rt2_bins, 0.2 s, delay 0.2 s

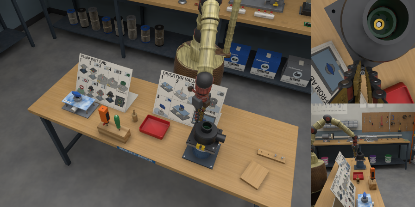R 620 -62 202, 0 0 -100, 68 -74 0, 7. Base. Camera 1516 -243 1259, -69 -4 -72, -4 100 -2

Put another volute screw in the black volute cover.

0 128 128 125 128 128 128 254 128 128 128
